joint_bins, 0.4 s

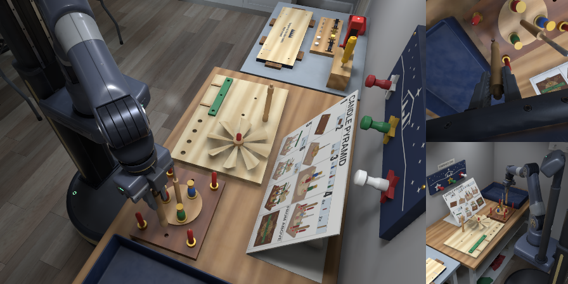R joints 28 38 68 3 67 -24, 545 -248 203, 14 -2 -99, 9 100 0, 19. Torso joints 479. Base. Camera 811 -456 774, -33 55 -77, 86 51 0

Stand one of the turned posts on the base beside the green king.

129 137 129 128 118 126 23 128 128 128 128
